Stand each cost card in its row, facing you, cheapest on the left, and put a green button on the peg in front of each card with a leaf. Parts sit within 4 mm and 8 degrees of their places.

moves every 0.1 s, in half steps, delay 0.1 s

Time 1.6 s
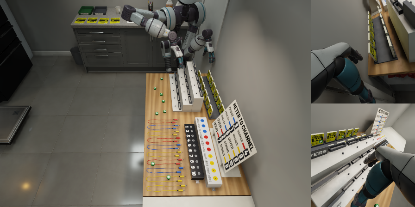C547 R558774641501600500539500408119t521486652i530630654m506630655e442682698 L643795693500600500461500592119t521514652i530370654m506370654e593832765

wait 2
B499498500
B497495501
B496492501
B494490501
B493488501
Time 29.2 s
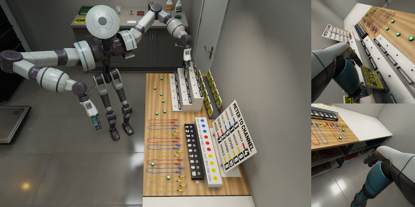C547 R398774465501600500551500414119t521486652i530630654m506630655e276682508 L580779629521598498499502600045t521486653i521398654m509444579e505696741

L500524500
L498524500
L500518500
L500512500
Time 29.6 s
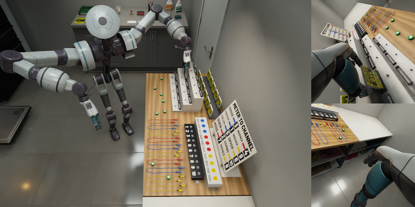C547 R398773465501600500551500414119t521486652i530630654m506630655e276682508 L580784629521598498499503600045t521486653i521398654m509444579e506697741

L500504500
hold
hold
hold
L500500500t501484499i502515499
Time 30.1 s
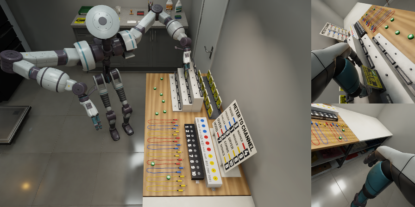C547 R398773465501600500551500414119t521486652i530630654m506630655e276682508 L580785629521598498499503600045t521486653i521398654m509444579e506697741

L500502500t500495500i500505500
Lt500501500i500499500
hold
L500498500t500501500i500499500
L500490500
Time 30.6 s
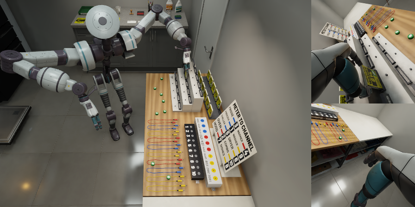C547 R398774465501600500551500414119t521486652i530630654m506630655e276682508 L580785629521598498499502600048t521488653i521396654m509444579e506697741

L502468500t500503500i500497500
L507444503t500503500
L526436514499500506500m500501502
L551442527500500514500t500501500i501500500m500501507
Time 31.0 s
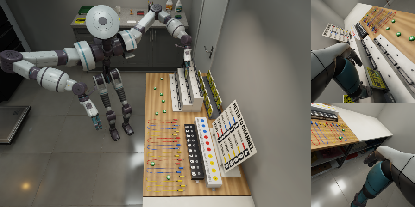C547 R398774465501600500551500414119t521486652i530630654m506630655e276682508 L583774631519598497499503600052t521491653i521393654m509445580e504696742

L581462540499500520500m500502509
L603482551500498524500i500501500m500501509
L612496555500498526500t500499500m500500507
L612504555500498528500
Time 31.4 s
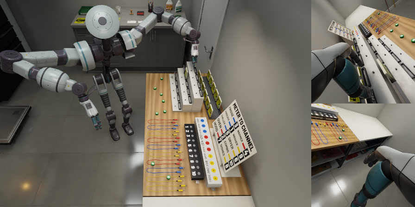C547 R398773465501600500551499414119t521486652i530630654m506630655e276682508 L600770640505600497498503600051t521491653i521394654m509446590e514703737

L605522552500498528500m500500503
L595544548502498528500
L570568536503498518500m500500501
L548586525
